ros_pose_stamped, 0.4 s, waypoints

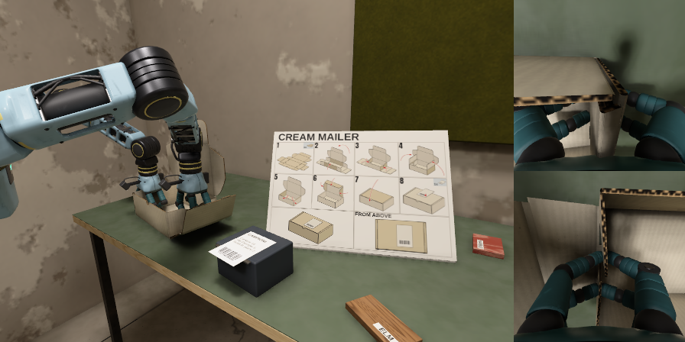R 485 -128 38, -4 0 -100, -1 100 0, 0, tips 19 0 128, 19 13 128, -19 7 106, -19 -7 106. L 468 120 -1, 1 13 -99, 0 99 13, 22, tips 19 19 109, 19 -19 109, -19 -19 109, -19 18 109. Base. Camera 90 -826 374, 66 71 -26, 73 -69 -4
right_pose: {position: {x: 0.4854, y: -0.1278, z: 0.0379}, orientation: {x: 0.004, y: -1.000, z: -0.002, w: 0.018}}
right_gripper: {position: 0.0000}
right_thumb: {thumb_x: 0.0185, thumb_y: 0.0000, thumb_z: 0.1282}
right_index: {index_x: 0.0186, index_y: 0.0130, index_z: 0.1280}
right_middle: {middle_x: -0.0186, middle_y: 0.0068, middle_z: 0.1059}
right_ring: {ring_x: -0.0186, ring_y: -0.0066, ring_z: 0.1060}
left_pose: {position: {x: 0.4684, y: 0.1197, z: -0.0006}, orientation: {x: 0.000, y: 0.998, z: 0.064, w: 0.005}}
left_gripper: {position: 0.0220}
left_thumb: {thumb_x: 0.0186, thumb_y: 0.0187, thumb_z: 0.1089}
left_index: {index_x: 0.0186, index_y: -0.0195, index_z: 0.1090}
left_middle: {middle_x: -0.0186, middle_y: -0.0185, middle_z: 0.1088}
left_ring: {ring_x: -0.0186, ring_y: 0.0185, ring_z: 0.1091}
base: {forward: 0.0000, left: 0.0000, turn_left: 0.000}

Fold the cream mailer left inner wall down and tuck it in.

right_pose: {position: {x: 0.4861, y: -0.1273, z: 0.0373}, orientation: {x: 0.004, y: -1.000, z: -0.002, w: 0.018}}
right_thumb: {thumb_x: 0.0185, thumb_y: 0.0171, thumb_z: 0.1177}
right_index: {index_x: 0.0186, index_y: -0.0057, index_z: 0.1188}
right_middle: {middle_x: -0.0186, middle_y: -0.0021, middle_z: 0.0990}
right_ring: {ring_x: -0.0186, ring_y: 0.0022, ring_z: 0.0988}
left_pose: {position: {x: 0.4675, y: 0.1220, z: -0.0170}, orientation: {x: 0.000, y: 0.998, z: 0.070, w: 0.003}}
left_index: {index_x: 0.0186, index_y: -0.0194, index_z: 0.1091}
left_middle: {middle_x: -0.0186, middle_y: -0.0165, middle_z: 0.1066}
left_ring: {ring_x: -0.0186, ring_y: 0.0187, ring_z: 0.1092}
base: {forward: -0.0002, left: -0.0001, turn_left: -0.001}
